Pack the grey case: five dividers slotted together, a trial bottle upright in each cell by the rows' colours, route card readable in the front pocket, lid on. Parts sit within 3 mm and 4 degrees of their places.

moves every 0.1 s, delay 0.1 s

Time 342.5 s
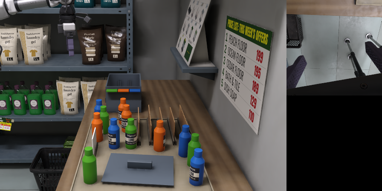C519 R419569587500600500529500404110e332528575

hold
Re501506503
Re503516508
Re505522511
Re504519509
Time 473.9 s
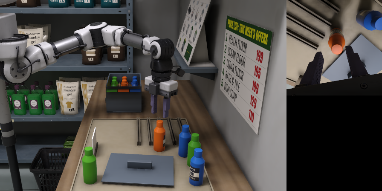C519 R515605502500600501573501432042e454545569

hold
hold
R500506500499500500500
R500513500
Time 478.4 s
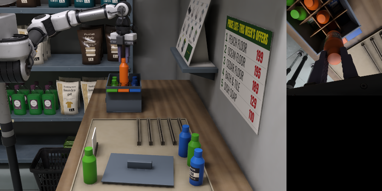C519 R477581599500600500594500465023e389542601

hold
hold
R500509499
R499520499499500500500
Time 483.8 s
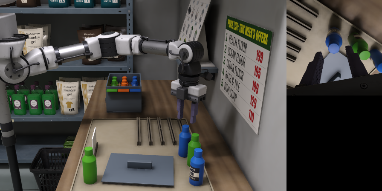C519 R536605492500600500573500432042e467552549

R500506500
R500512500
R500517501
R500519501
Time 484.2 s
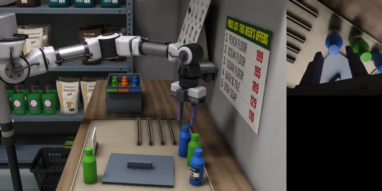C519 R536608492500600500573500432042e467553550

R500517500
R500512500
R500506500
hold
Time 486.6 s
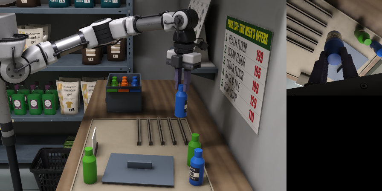C519 R532581505501600500570499429023e461540555

R481498550500505501500e474500537
R481500550500505500500e472499536
R481500550500505500500e472501533
R481500550500505501500e471502530
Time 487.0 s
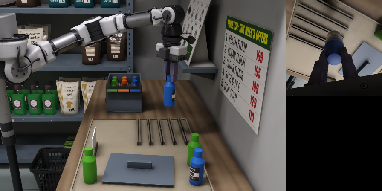C519 R523580526501600500565499424023e450540572

R482500550500504501500e471502527
R482500550500504500500
R481500549500505500500
R481500550500505500500
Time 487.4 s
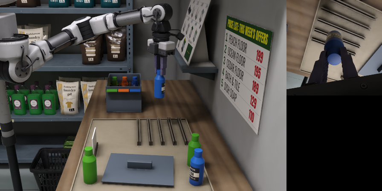C519 R515580548500600500559499419023e437542584

R481500550501505500500e469500519
R481500550501505500500e466488515
R481500550500504500500e469488512
R481500550500504500500e472499512
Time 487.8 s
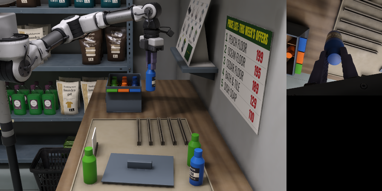C519 R506580570500600500553500415023e423542593

R481500550500505500500e475504511
R481500550500505501500e477504509
R481500550501504500500e479504508
R481501549501504500500e480504507
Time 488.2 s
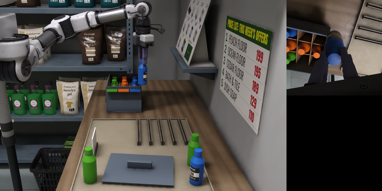C519 R498580592500600500547500412023e411542597

R482501547500505500500e483502505
R485502539500504500500
R490502527
R494502515501501500500
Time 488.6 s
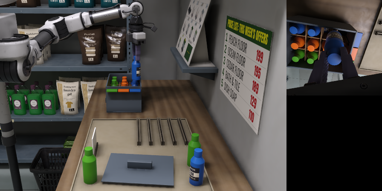C519 R490581611500600500541500409023e404544600

R498501506
hold
hold
hold
R500509500
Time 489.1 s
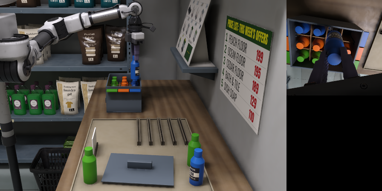C519 R490582613500600501541501409023e403544600

R500520500
R499531500e495514504
R499538500e494516504
R500542500e495520504
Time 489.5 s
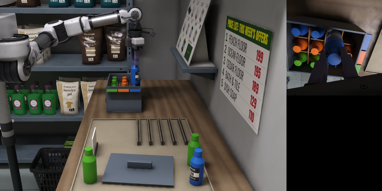C519 R489590613500600501541501409023e402548601

R500542500e498523504
R500538500e498520503
R500532500e499517502
R500524499e499512501
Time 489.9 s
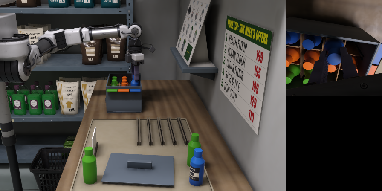C519 R489608613500600501541500409023e400557603

R500517499e499507500
R499508500
hold
hold
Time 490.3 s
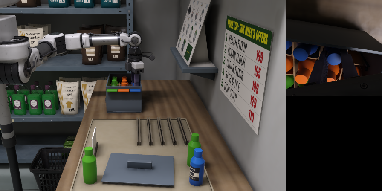C519 R489616613500600501541500409023e400561603

hold
R501500500499501500511
hold
R500500500500500500500
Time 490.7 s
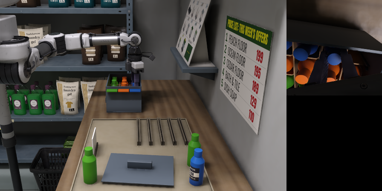C519 R489616613500600500540500408023e400561603

hold
hold
hold
R500499500
R500493500
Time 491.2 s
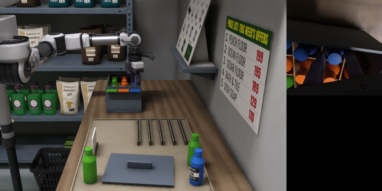C519 R489616613500600500540500408034e400561603

R500485500
R500478499
R502475494500500500508
R508479480e507486497
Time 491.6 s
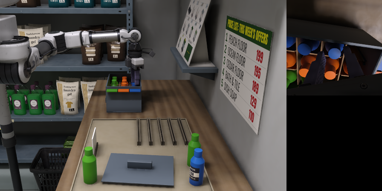C519 R489610613500600500540500408034e400559603

R513487465
R517494455
R519499450e520499495
R520501448e525497493
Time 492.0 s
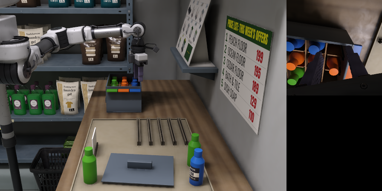C519 R495603600500600500540500408042e405555601

R519500448e525497492
R519500448e528497490
R519500448e530497488
R519500448e532498486
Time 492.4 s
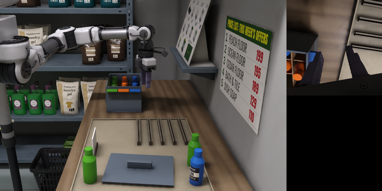C519 R503604577500600500540500408042e416554598

R520500449500499500500e532498484
R520500449e532497482
R519500449e533499480
R519500449e533501478
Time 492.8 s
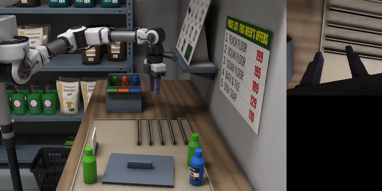C519 R512604554500600501541501409042e430552591

R519501448e533499475
R519501448e533498472
R520500449e532500470
R520499449e531500467
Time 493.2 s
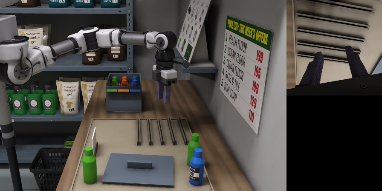C519 R520604532500600501541501409042e445552580

R519500449e529498465
R519500449e528500463
R520500449e527502460
R520501448e525502457
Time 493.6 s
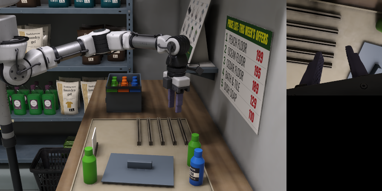C519 R529604509500600501541501409042e458552564

R519501449e522501455
R518501450e519502454
R517501454e516503455
R513502465e511501464
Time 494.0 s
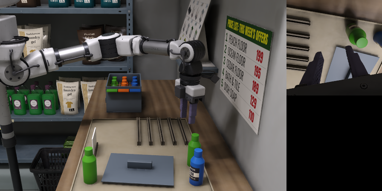C519 R538604487500600500541500409042e469553544

R509503478
R504501490
R501501497
R500500500
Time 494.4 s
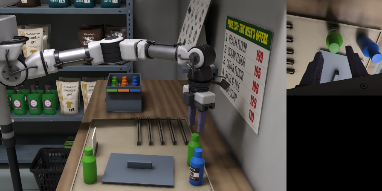C519 R542605476500600501541500409042e472553532

hold
R500501501e500498503
R500506501499501500500e501499503
R500513501
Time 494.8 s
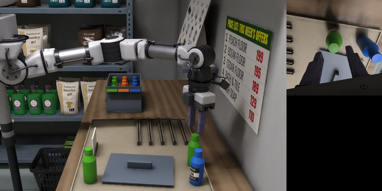C519 R542605476500600500541500409042e472553533

R500519500
R501519500
R500516500
R500511500
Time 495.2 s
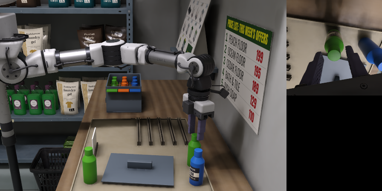C519 R542613476500600500540500408042e472556534

R500506500
hold
R500500500
R500500500500500500460
R500500500500500500460
R500500500500500500460
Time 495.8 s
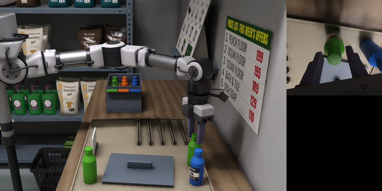C519 R542615476500600500540500408042e473558534

hold
R500500500500500500463
hold
R500498500
